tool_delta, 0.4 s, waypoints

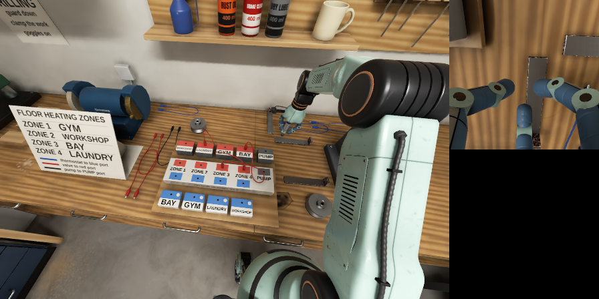R 288 571 512, -6 100 0, 58 4 82, 24, tips 0 -20 147, 17 10 147, -17 11 147. Base. Camera 675, 0 82 58, 100 0 0

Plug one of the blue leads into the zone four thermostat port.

R487571527521508575501t500499500i500500500m500500500 B500500500
